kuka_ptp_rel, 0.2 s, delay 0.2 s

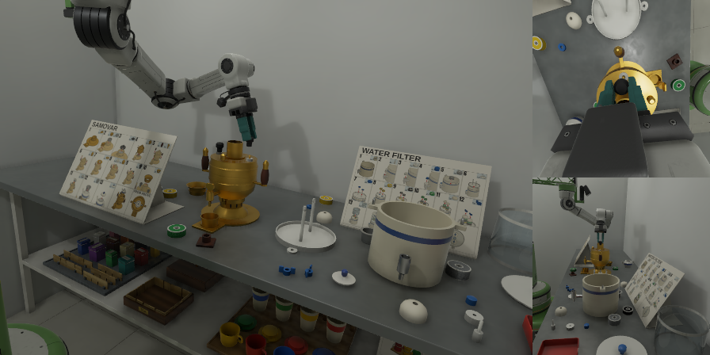R joints -21 60 79 119 -67 -93 0, 617 -303 289, 0 -34 -94, -100 0 0, 26. Torso joints 508. Base. Camera -313 -831 469, 86 42 -28, 46 -88 9

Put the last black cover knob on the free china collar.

GRIP(0.0)
